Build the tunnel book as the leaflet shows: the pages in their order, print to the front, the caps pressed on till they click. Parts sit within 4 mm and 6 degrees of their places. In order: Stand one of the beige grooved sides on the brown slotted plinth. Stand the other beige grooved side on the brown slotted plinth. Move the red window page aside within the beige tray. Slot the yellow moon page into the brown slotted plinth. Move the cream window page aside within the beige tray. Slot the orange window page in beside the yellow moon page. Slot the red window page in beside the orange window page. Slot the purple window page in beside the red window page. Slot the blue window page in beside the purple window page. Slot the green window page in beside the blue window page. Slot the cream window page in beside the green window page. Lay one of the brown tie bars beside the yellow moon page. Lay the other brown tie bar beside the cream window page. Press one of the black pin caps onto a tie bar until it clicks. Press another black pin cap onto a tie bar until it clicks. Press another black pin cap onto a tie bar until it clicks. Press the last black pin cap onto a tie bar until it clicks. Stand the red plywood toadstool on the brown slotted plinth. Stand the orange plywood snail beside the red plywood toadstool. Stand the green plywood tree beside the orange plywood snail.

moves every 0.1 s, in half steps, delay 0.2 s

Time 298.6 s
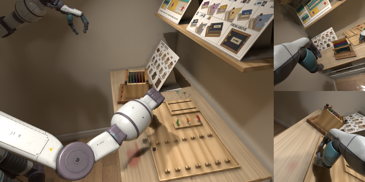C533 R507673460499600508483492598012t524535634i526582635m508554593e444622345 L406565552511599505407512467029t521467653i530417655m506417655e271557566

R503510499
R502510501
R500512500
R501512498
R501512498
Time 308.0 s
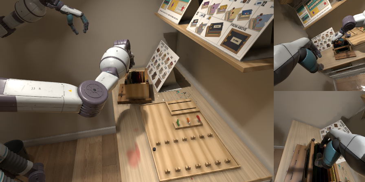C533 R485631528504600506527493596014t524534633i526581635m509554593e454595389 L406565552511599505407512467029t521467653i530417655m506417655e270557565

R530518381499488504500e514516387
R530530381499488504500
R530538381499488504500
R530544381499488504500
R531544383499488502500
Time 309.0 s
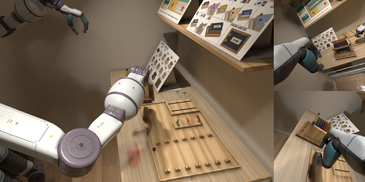C533 R501648465502600507505493600012t524535634i526582635m509554593e454604333 L405565552511599505407512467029t521467653i530417655m506417655e270557565

R530544385499490502500
R530544387499488502500
R530542387499488502500
R530544387499488502500
R530544387499488502500e479494449
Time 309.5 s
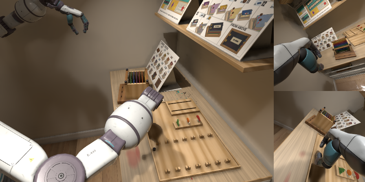C533 R509660434500600507495493600012t524535634i526582635m509554593e447605313 L406565552511599505407512467029t521467653i530417655m506417655e270557565

R528542391499490502500
R528538397499490502500
R521534414499492502500
R516524438498494499500
R510514463498496499500
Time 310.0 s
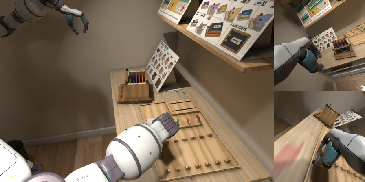C533 R516671405499600508485492599012t524535634i526582635m509554593e442604302 L406565552511599505407512467029t521467653i530417655m506417655e270557565

R503506486
hold
hold
R500500500
hold
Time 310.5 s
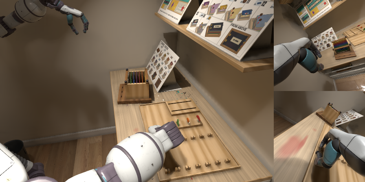C533 R517673401499600507483493598012t524535634i526582635m509554593e441605301 L406565552511599505407512467029t521467653i530417655m506417655e271557565

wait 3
R501504498
R501508496
R501512496
R501512498
R500512500
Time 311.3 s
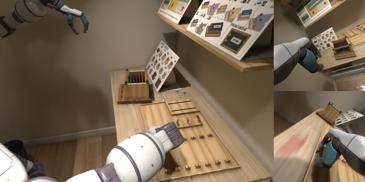C533 R518674400499600507483493598012t524535634i526582635m509554593e441605301 L406565552511599505407512467029t521467653i530417655m506417655e271557565

R500512500
R498512499
R498512499
R500512500
R500510500
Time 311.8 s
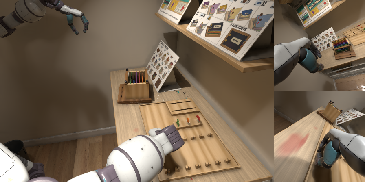C533 R517677400499600507484493598012t524535634i526582635m509554593e441606302 L406565552511599505407512467029t521467653i530417655m506417655e271557565

Re503494499
R500500500e500500500
hold
hold
hold
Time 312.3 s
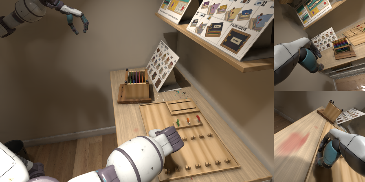C533 R517678400499600507484493598012t524535633i526582635m509554593e441607303 L406565552511599505407512467029t521467653i530417655m506417655e271557565

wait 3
Rt500503500i500496500
Rt500504500i500495500
hold
Ri501495500
Rt500501500i501495500
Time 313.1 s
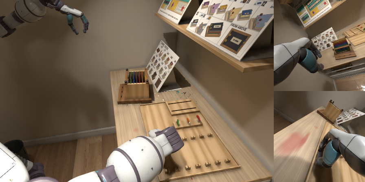C533 R517678400499600507483493598007t524539633i526577635m509554593e441607302 L406565552511599505407512467029t521467653i530417655m506417655e271557565

Rt500501500i501495500
Rt500503500i500495500
Rt500500499i500499500
Rt500503498i500497498m500500499
Rt501505497i501496497m500499496
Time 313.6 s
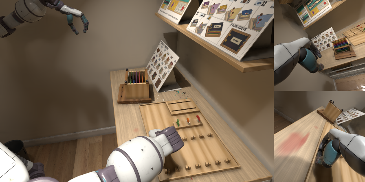C533 R517678400499600507484493598003t524540634i527572636m509554593e441607303 L406565552511599505407512467029t521467653i530417655m506417655e271557565

Rt501504498i501497498
Rt501505499i501496499m500500496
Rm500500496
R499486502m500500496
R499466502m500500496
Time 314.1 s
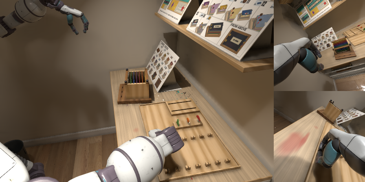C533 R517678400499600507484493598001t524541633i527572635m509554587e441607303 L406565552511599505407512467029t521467653i530417655m506417655e271557565

R501452520500504500500
R500448543500510500500m500500496
R498450577500516500500
R497454604500520500500
R496458619500522500500i500495497m500501498e529496552
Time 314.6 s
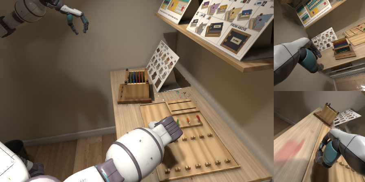C533 R517666409499600507490493599001t524541633i527572635m509554581e443604304 L405565552511599505407512467029t521467653i530417655m506417655e271557565

R497456621500524500500t501506498i501494497e529492557
R500454620501524498500t500507497i501493496m500502498e530494561
R497456621501524498500t501508497i502492496
R495456621501524498500t501509496i502491495
R497454621501524498500i502490495
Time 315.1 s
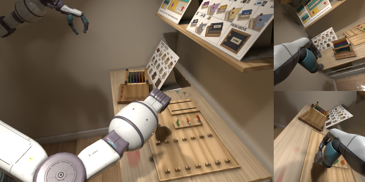C533 R516655442500600507512493599002t524542633i527571635m509556579e451603321 L406565552511599505406512467029t521467653i530417655m506417655e271557566

R497456621501524498500t501509496
R497456621501524498500t501510496
R498456620501524498500e521484594
R498456620501524498500
R497454621501524496500
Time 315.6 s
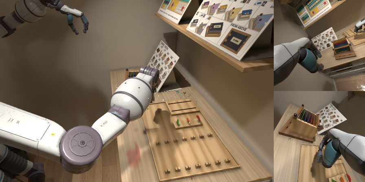C533 R516643474501600507534493594001t524542633i528571635m509556579e457601345 L406565552511599505407512467029t521467653i530417655m506417655e271557566

R496456623501522496500
R497460621499524497500
R498464624499524497500e495468621
R498474626501524498500e487468626
R498488626501526496500e474470632
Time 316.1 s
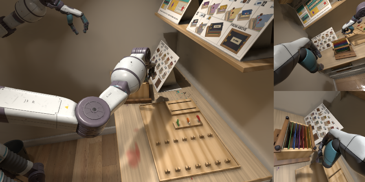C533 R515631508502600506554493584001t524542633i528571635m509556579e458595377 L406565552511599505407512467029t521467653i530417655m506417655e271557566

R497504628500526496500e463470638
R497510628500526496500
R495520616499524497500
R496518602500520496500e441446627
R498516581501516496500e441436610
